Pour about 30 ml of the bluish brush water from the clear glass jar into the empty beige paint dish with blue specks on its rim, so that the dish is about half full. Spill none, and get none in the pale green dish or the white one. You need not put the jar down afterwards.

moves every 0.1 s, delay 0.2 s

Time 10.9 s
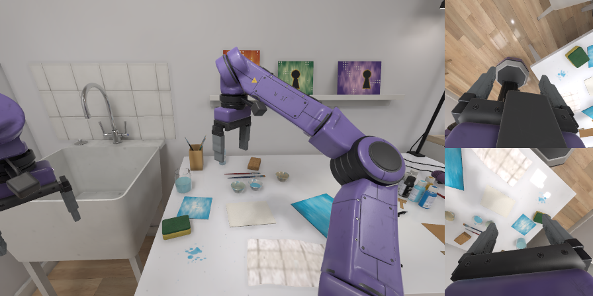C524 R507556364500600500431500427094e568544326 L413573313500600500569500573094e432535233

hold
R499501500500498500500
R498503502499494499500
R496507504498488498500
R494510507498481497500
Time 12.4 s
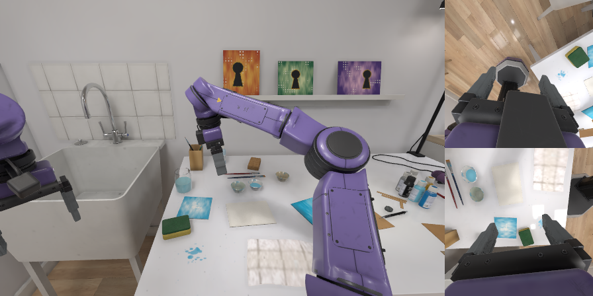C524 R497572376522597505521500402094e553540329 L413573313500600500569500573094e432535233

R474535534514448486500
R472535535518448487500
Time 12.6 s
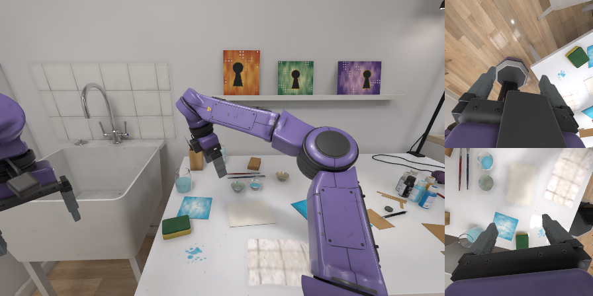C524 R494578381528595515549500413094e550541331 L413573313500600500569500573094e432535233

R469536536521448489500
R466537536524449491500
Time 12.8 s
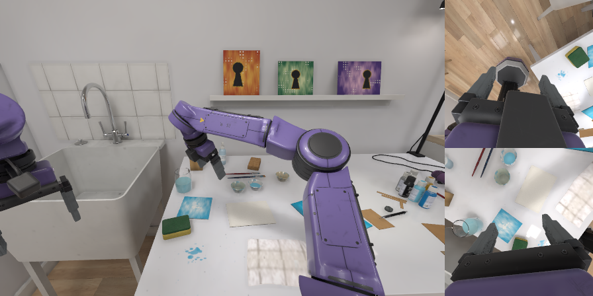C524 R490583386529591529571500430094e549543332 L413573313500600500569500573094e432535233

R464537537527450494500
R462538537529451497500
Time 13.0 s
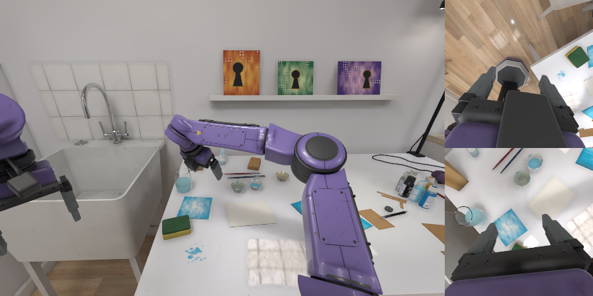C524 R486589392525585546588500453094e549546334 L413573313500600500569500573094e432535233

R461537535530454501500
R461534531529457504500
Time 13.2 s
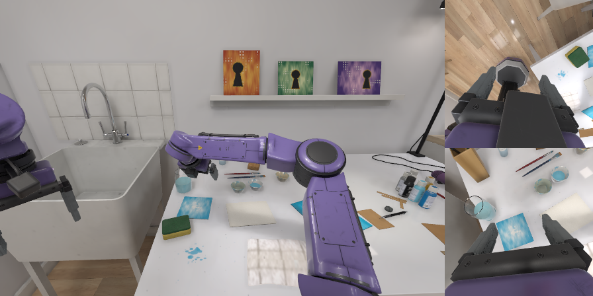C524 R480595398514577562598500479094e552550337 L413573313500600500569500573094e432535233

R465530526527463506500
R470525520523469508500
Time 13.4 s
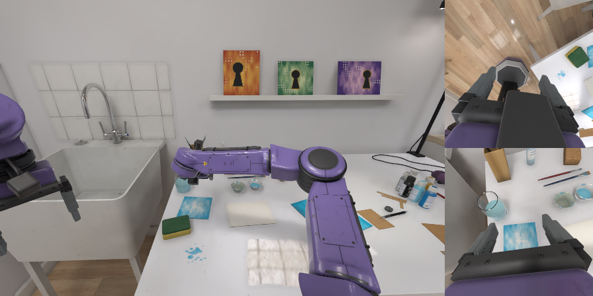C524 R474601405497566575600500504094e556556339 L413573313500600500569500573094e432535233

R477520515518477508500
R483514510514483507500
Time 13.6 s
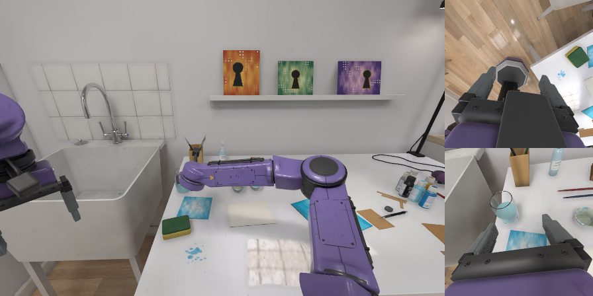C524 R468606409479554581597499526094e559562340 L413573313500600500569500573094e432535233

R489509507509489505500
hold
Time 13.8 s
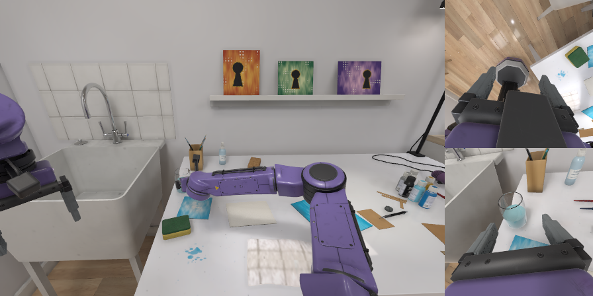C524 R464610412465544583592499539094e561567341 L413573313500600500569500573094e432535233

hold
hold
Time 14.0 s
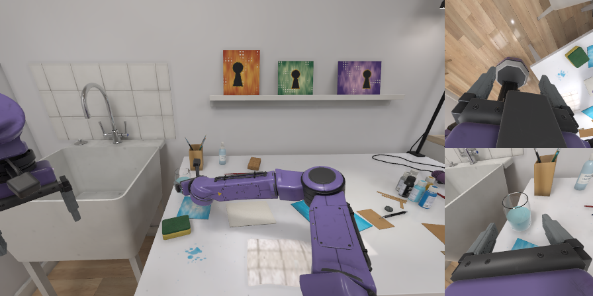C524 R462612414458538582589499546094e562569341 L413573313500600500569500573094e432535233

hold
R496506507
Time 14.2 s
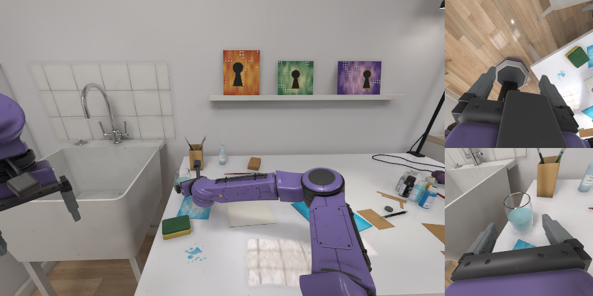C524 R462613414456536582588499548094e562570341 L413573313500600500569500573094e432535233

R491514516
R484523527
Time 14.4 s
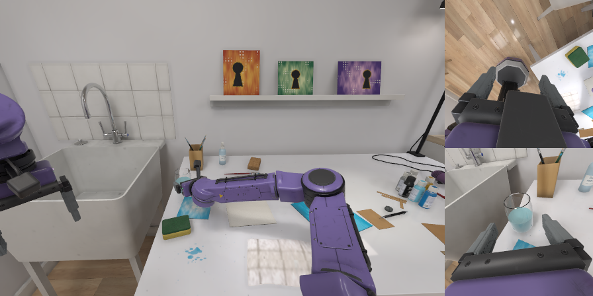C524 R462613414455536582588500548094e562570341 L413573313500600500569500573094e432535233

R480529534
R479529536500500501500
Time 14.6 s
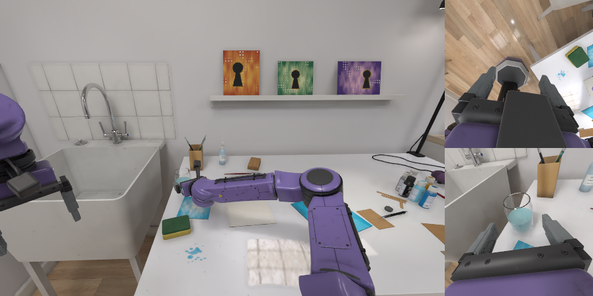C524 R461614416455536582588500548094e560570342 L413573313500600500569500573094e432535233

R479526535
R483520531
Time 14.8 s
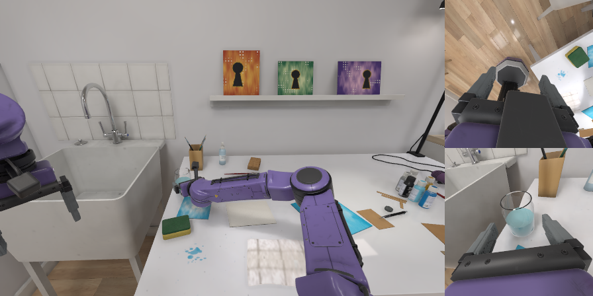C524 R458618421456536582588500548094e554570344 L413573313500600500569500573094e432535233

R485514525
R490509517
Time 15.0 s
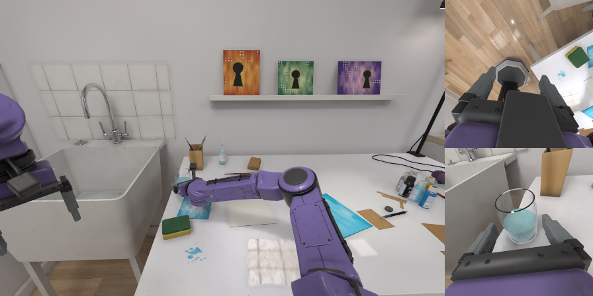C524 R455623427455536582588500548094e548572345 L413573313500600500569500573094e432535233

R493504511
hold
